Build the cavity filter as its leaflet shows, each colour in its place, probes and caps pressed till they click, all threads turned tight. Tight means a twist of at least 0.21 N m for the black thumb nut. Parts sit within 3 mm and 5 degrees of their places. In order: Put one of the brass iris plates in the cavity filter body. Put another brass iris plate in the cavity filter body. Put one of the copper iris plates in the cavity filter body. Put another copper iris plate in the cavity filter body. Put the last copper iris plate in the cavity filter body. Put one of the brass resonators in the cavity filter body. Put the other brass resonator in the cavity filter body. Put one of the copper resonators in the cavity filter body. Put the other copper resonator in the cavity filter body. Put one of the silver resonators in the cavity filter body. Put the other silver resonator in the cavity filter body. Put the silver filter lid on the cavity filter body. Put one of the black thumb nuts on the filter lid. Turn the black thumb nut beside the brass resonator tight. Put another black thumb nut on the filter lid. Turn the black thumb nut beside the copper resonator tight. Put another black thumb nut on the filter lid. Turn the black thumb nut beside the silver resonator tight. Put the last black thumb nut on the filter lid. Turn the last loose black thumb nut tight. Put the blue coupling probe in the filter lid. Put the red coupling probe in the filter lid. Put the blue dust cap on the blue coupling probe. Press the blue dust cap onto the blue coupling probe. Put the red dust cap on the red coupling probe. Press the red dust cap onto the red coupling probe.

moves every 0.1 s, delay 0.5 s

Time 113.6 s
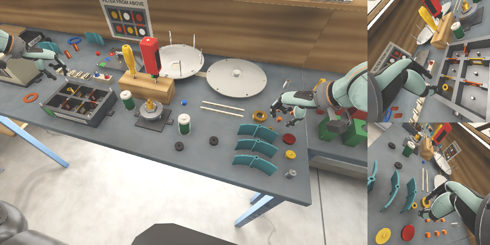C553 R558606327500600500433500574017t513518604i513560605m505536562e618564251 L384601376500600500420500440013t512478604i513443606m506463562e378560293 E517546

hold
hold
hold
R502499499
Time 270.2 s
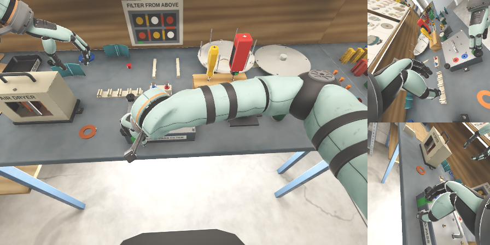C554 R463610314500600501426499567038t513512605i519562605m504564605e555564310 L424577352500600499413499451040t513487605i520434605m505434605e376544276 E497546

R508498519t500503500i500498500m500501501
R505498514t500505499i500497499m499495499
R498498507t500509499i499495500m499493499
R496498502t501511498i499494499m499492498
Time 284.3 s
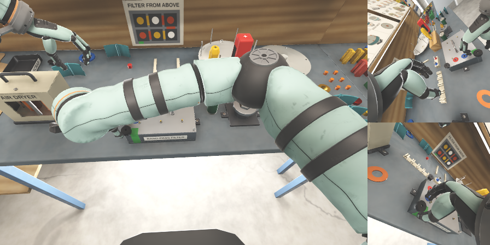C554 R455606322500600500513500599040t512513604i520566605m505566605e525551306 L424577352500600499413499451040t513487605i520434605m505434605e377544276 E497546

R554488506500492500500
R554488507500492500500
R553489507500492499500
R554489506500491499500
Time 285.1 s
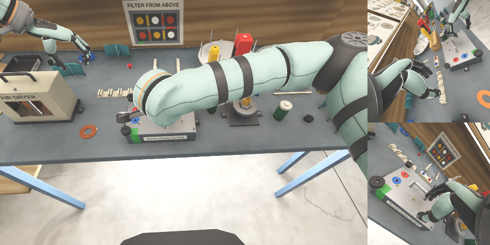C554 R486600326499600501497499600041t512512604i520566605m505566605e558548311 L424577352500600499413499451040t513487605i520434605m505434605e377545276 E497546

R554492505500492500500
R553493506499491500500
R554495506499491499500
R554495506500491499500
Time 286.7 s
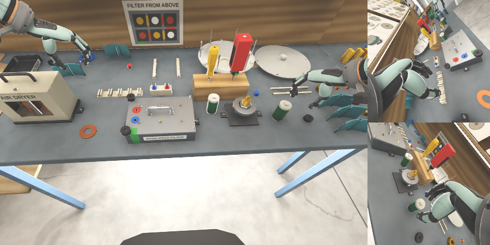C554 R582596338499600500444499583041t512512604i520566605m505566605e625537255 L424577352500600499413499451040t513487605i520434605m505434605e376545276 E497546

R505522503500495499500
R502514501500497499500
R500506500
hold
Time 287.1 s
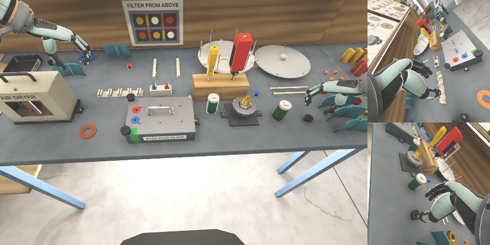C554 R599609342499600500431499572041t512512604i520566605m505566605e626543257 L424577352500600499413499451040t513487605i520434605m505434605e376545276 E497546

hold
hold
hold
hold
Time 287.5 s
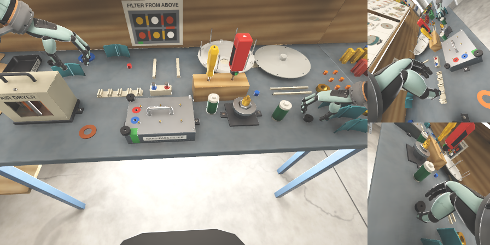C554 R601619343499600499426500567041t512512604i520566605m505566605e625551261 L424577352500600499413499451040t513487605i520434605m505434605e376545276 E497546

R498498499
hold
hold
hold
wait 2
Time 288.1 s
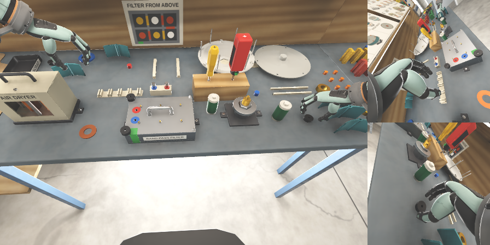C554 R601619344500600500426500567041t512512604i520566605m505566605e625552261 L424577352500600499413499451040t513487605i520434605m505434605e376545276 E497546

hold
R500504499501500500500
R501509499
R501510499
R500507499
R500503499500499500500
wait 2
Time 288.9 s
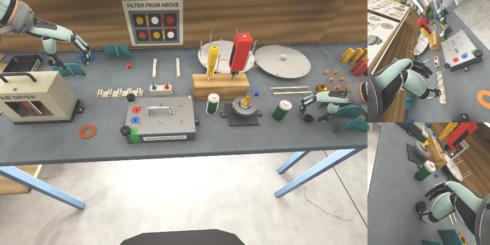C554 R601620344500600500426500567041t512512604i520566605m505566605e625552261 L424577352500600499413499451040t513487605i520434605m505434605e376545276 E497546

Rt501503500i500497500m500498500
Rt501505500i500495500m500495500
hold
Rt500504500i500495500m500496500
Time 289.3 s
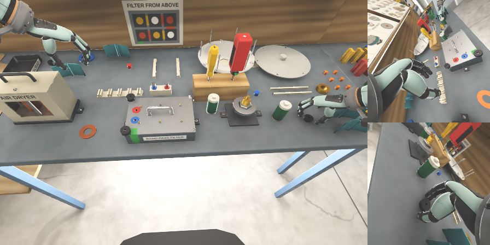C554 R601624344500600500425500566041t512512604i520566605m505566605e625555262 L424577352500600499413499451040t513487605i520434605m505434605e376545276 E497546

Rt500504500i500495500m500496500
Ri500495500m500496500
Rt500503500i500495500m500496500
Rt500503500i500495500m500496500
Rt500504500i500495500m500496500
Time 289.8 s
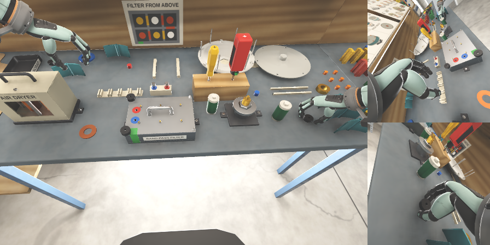C554 R602624344500600500425500566033t513516604i520562605m505562605e625555262 L424577352500600499413499451040t513487605i520434605m505434605e376545276 E497546

Rt500499500i500499500m500496500
Rt500501500i500498499m501500500
Rt500505499i500497499m500499499
Rt501511498i500495499m500498499
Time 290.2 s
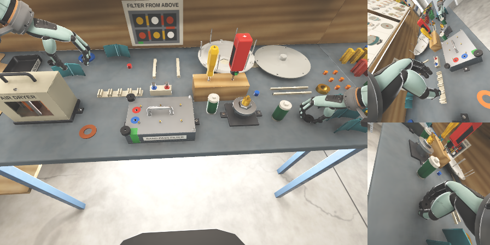C554 R602624344500600500425500566025t513520604i520556606m505557605e625555262 L424577352500600499413499451040t513487605i520434605m505434605e376545276 E497546

Rt501513497i499494498m499496498
hold
Ri499493498m500495498
Rm500495499
hold
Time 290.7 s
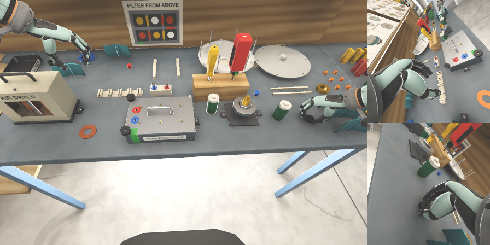C554 R602624344500600500425500566023t513519605i520554605m506555605e625555262 L424577352500600499413499451040t513487605i520434605m505434605e376545276 E497546

hold
R497488495500498500500
R494478489500495500500
R486472482500491500500
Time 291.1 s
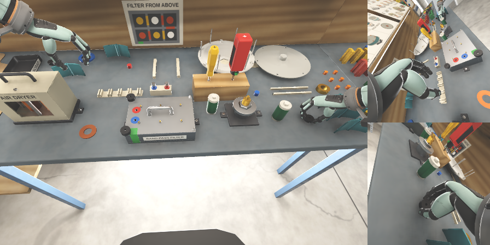C554 R602624344500600500425500566021t513521604i520554605m505555604e625555262 L424577352500600499413499451040t513487605i520434605m505434605e376545276 E497546

R477470477500487500500
R467474475500485500500
R460481475500485500500
R456486479499485500500
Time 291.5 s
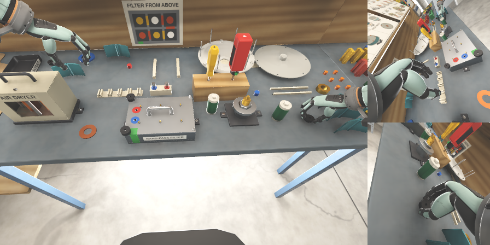C554 R601622343500600500424500565021t513521604i521554605m505555605e625553261 L424577352500600499413499451040t513487605i520434605m505434605e376545276 E497546

R453489483499485500500e497500509
R451491486500485501500e495504516
R450491489500485501500
R450491492500485501500
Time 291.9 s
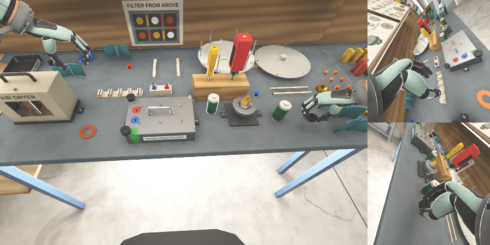C554 R592611334501600501414500551021t513521604i521554605m505555605e626545256 L424577352500600499413499451040t513487605i520434605m505434605e376545276 E497546

R450490495500485501500
R450489499500485500500
R450489501500485500500
R451491502500485501500
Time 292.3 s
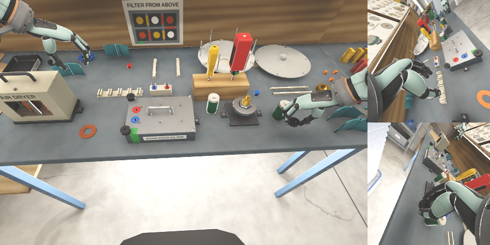C554 R571606326501600500405501530021t513521604i521554605m505555605e625544258 L424577352500600499413499451040t513487605i520434605m505434605e376545276 E497546

R451492503500485501500
R450496502500486500500
R451501501500487500500
R454506499500489501500e464510530
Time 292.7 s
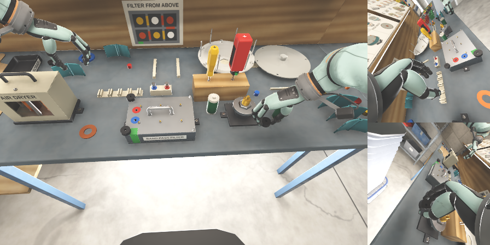C554 R549602325501600500400501507021t513521604i521554605m505555605e620550271 L424577352499600499413499451040t513487605i520434605m505434605e376545276 E497546

R458510497501490501500t502511497i498493498
R466511496501492500500
R475511495500495500500
R483508496501497501500
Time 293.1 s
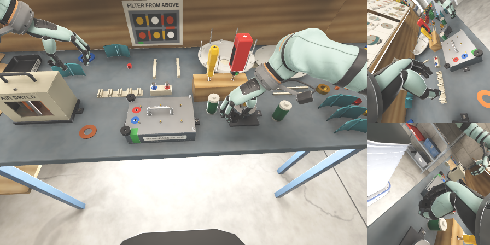C554 R527600326501600500401501484021t513521604i521554605m505555605e607556288 L424577352499600499413499451040t513487605i520434605m505434605e376545276 E497546

R489505497501498501500
R495501498
R499499499
hold
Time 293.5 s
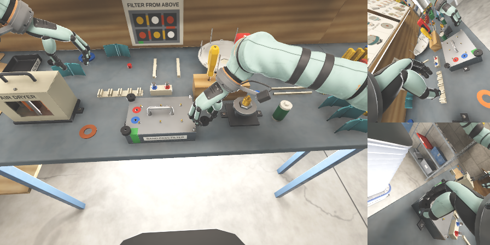C554 R509604325501600500405501469021t513521604i520554605m505555605e593561299 L424577352500600499413499451040t513487605i520434605m505434605e377544276 E497546

hold
hold
hold
R502499499
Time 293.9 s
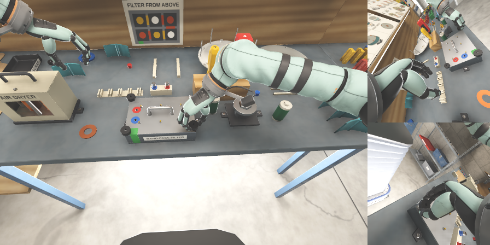C554 R503607325500600500406501466021t513521604i520554605m505554605e588563302 L424577352500600499413499451040t513487605i520434605m505434605e377544276 E497546

hold
hold
hold
hold
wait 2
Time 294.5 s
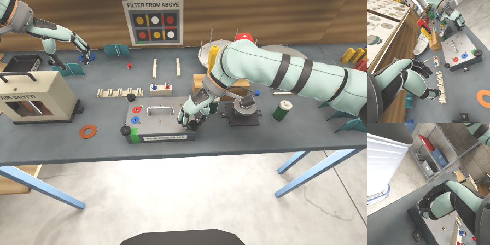C554 R503607325500600501406500466021t513521604i520554605m505554605e588563301 L424577352500600499413499451040t513487605i520434605m505434605e377544276 E497546

R501499499499500500500
R501501499497499500500
R501502499t500511497
R501503499
R500503499
R500503499
R501502499
hold
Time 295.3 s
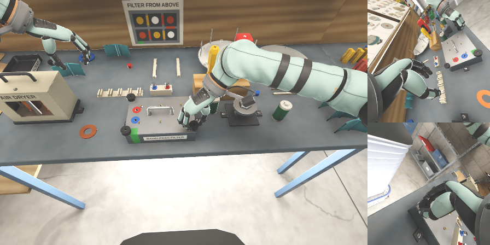C554 R503608325500600498406500465021t513521604i520554605m505554605e588564302 L424577352500600499413499451040t513487605i520434605m505434605e376544276 E497546

R500500499
hold
hold
R501500499500523499500
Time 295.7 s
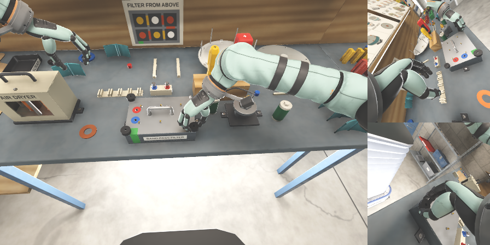C554 R503610325500600498406500465021t513521604i520554605m505554605e587565302 L424577352500600499413499451040t513487605i520434605m505434605e376544276 E497546

R501500499500546498500
R501500499500553499500
R501500499501549500500t501508499i500495499m500497499
R501499499501531501500t501503500i500498500m500499500
Rt501499500i500501500m500500499
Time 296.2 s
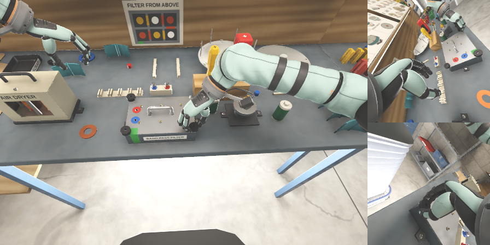C554 R503610325500600498406499465021t513521604i520554605m505554605e587565302 L424577352500600499413499451040t513487605i520434605m505434605e376545276 E497546

R501500499500502500500t501499500i499502500m500501500
Rt501498500i499503500m500502500
Rt501498500i500503500m500502500
Rt501494500i500507500m500508500
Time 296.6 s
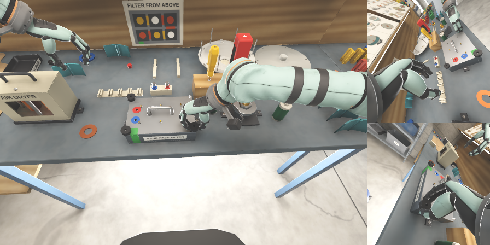C554 R503610325501600498407502536021t511521604i520554605m505554605e595559299 L424577352500600499413499451040t513487605i520434605m505434605e377545276 E497546

Rt501494500i500509500m500509500
Rt500496500i500507500
hold
hold
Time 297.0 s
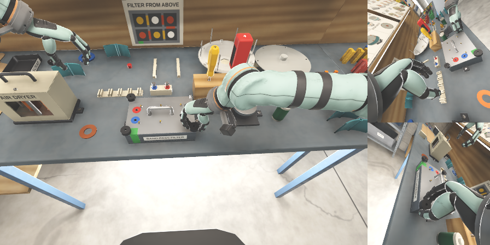C554 R503610325500600498411501545025t512519604i519556605m505556605e595559298 L424577352500600499413499451040t513487605i520434605m505434605e377544276 E497546

hold
hold
hold
R505499497501500500500
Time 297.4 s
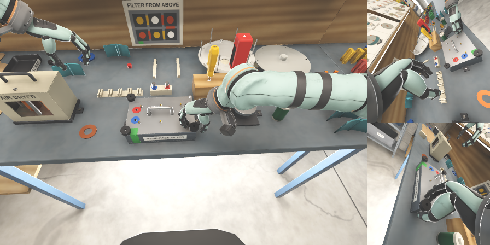C554 R503610325500600498411501545038t513513604i519564606m505564605e595559298 L424577352500600499413499451040t513487605i520434605m505434605e376544276 E497546

R511499495502500500500
R515499502
R516499510
R517499508
R518499500i499494499
R515499489i500492499
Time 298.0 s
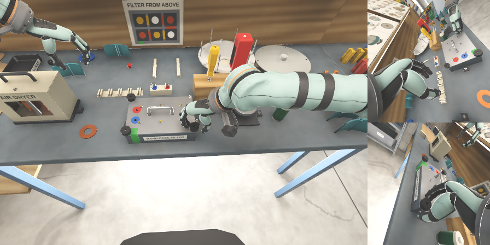C554 R504610324500600499411501545040t512513604i520565606m505565605e596559298 L424577352500600499413499451040t513487605i520434605m505434605e377544276 E497546

R510499480i500491499
R500499475
R490499475500499500500i502497500
R483500481i502500500
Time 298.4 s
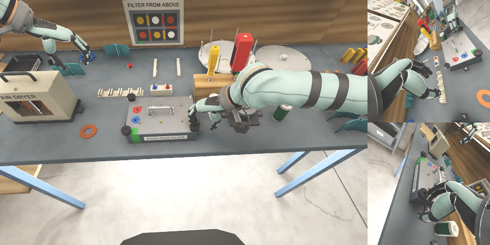C554 R511610327500600500411500545043t512513604i520571606m505566605e601558294 L424577352500600499413499451040t513487605i520434605m505434605e377544276 E497546

R477501488i501503501m503507502
R478502500m503512503
R484502510m502513503
R494501517i500502500m501512502
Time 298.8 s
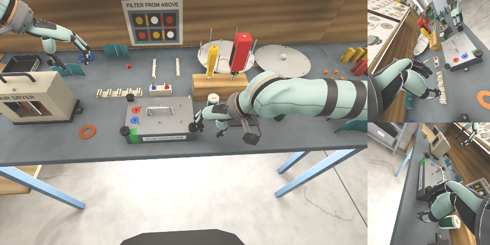C554 R513610320500600500411500546037t512513604i519562604m503563604e604557290 L424577352499600499413499451040t513487605i520434605m505434605e376544275 E497546

R503500521m500508501
R510499520
R515498515m499497500
R517498507i499497500m499495499
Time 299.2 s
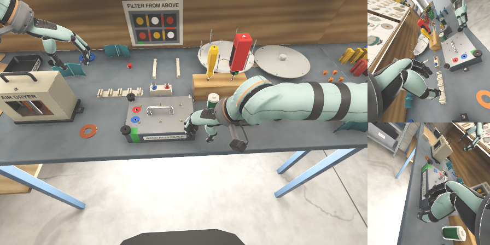C554 R506610318500600500411500545037t512513604i520564605m506562605e600559295 L424577352500600500413499451040t513487605i520434605m505434605e377545277 E497546

R517499498i498494500m499495499
R514499488i499492499
R510499480i500490499
R501499475i501490499
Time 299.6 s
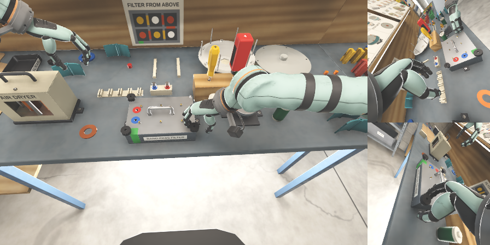C554 R507610325500600499410500544045t512513604i521570605m507572606e599559296 L424577352500600499413499451040t513487605i520434605m505434605e377544276 E497546

R491499474i503495500
R482499481i502500500
R477500488i501503501m501506502
R479502499i500504501m502509503
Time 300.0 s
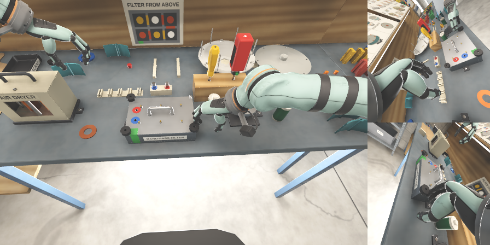C554 R514610324500600500411500545042t512513604i517569605m506566605e603557291 L424577352500600499413499451040t513487605i520434605m505434605e376544275 E497546

R484502510i500504501m501511503
R493502518m501512502
R503500521m500510501
R511499520m499504500
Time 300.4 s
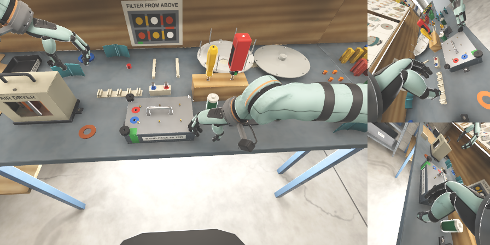C554 R509610317499600500411499545034t512513604i520561604m505558603e603558292 L424577352499600500413499451040t513487605i520434605m505434605e375545276 E497546

R515498515m499498500
R517499507m499495499
R517499498i499494499
R514499488i499493499
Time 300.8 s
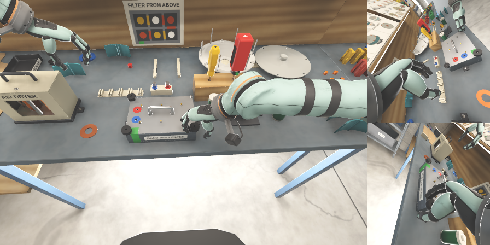C554 R505611321500600500410501544042t512513604i520565606m507570606e599559296 L424577352500600499413500451040t513487605i520434605m505434605e377545276 E497546

R510499480i500491499m500498500
R500499475i501492499
R490499474i502496500
R483499480i502500500
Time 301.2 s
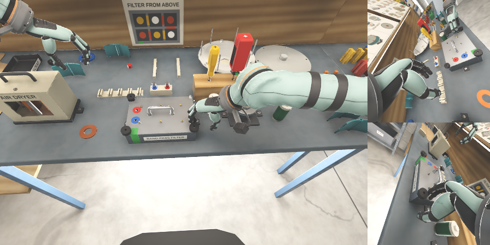C554 R511611327500600500411500545044t512513604i520571606m506568605e601558294 L424577352500600499413499451040t513487605i520434605m505434605e377544276 E497546

R478500487i501503501m501506501
R479502499i501504501m502509502
R484502510m501511502
R494501518m501512503
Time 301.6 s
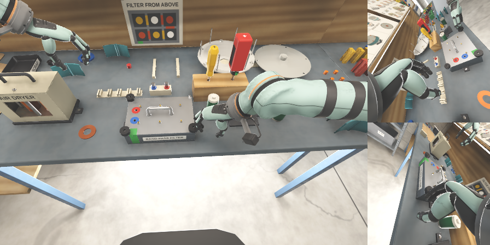C554 R513610320500600500411500546037t512513604i519562604m504563605e604557290 L424577351499600499413499451040t513487605i520434605m505434605e376544275 E497546

R503500522m500510502
R510500521m499503501
R515498516m499498500
R518498507m499495499
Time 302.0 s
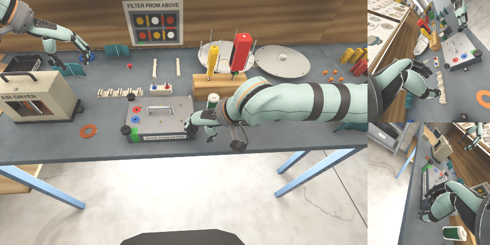C554 R506610318500600500411500545037t512513604i520565605m506560604e600559295 L424577352500600500413499451040t513487605i520434605m505434605e377545277 E497546

R518499498i498495499m499495499
R515499488i499493499
R509498479i499493499
R499498474i501494500m500499500
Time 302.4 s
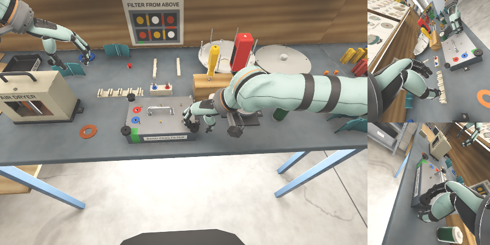C554 R507611326500600499410500544045t512513604i521569606m506571606e599559296 L424577352500600499413499451040t513487605i520434605m505434605e377544276 E497546

R490499474
R483500480i501501501
R478501488i501503500
R479501499m502509502
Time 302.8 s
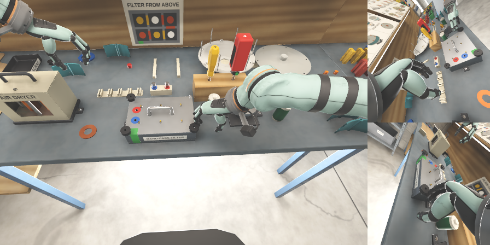C554 R514611324500600500411500545041t512513604i518566605m505567605e604558291 L424577352500600499413499451040t513487605i520434605m505434605e376544275 E497546

R484501509i500502500m501510502
R492501518m501511502
R500499522t500502500i500498500m499504501
R500499519t501504500i500498500m498499500
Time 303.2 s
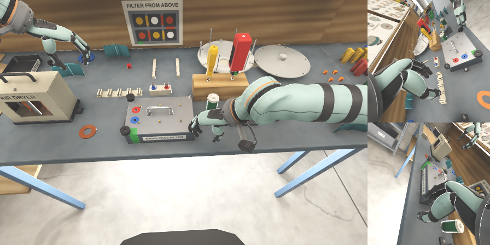C554 R509610316500600500411500545035t512513604i520563605m504559604e603558292 L424577352499600500413499451040t513487605i520434605m505434605e376545276 E497546

R496499508t501508500i500497500m498491499
R496498501t501511498i499496499m499491498
Rt500499500i500499500m499500500
Ri500501500
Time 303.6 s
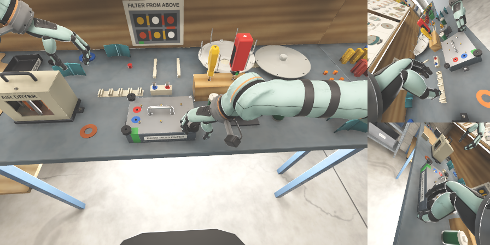C554 R505611321500600500410500544041t512513604i520565605m508567606e598560297 L424577352500600500413500451040t513487605i520434605m505434605e377545277 E497546

Rt499493501m500504501
R500499499500498500500t500497500
R501499499500486500500t500499500
R501499499500473500500
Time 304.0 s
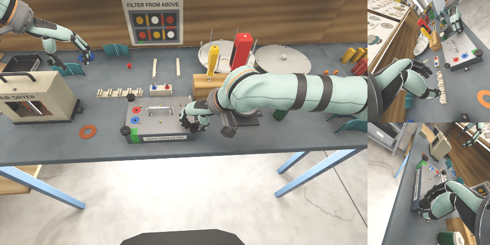C554 R503611324500600499410500545027t513521604i520561605m505560604e596560297 L424577352500600499413499451040t513487605i520434605m505434605e376544275 E497546

R501499500500467500500
R500498499500468501500
R499498499500480501500
hold
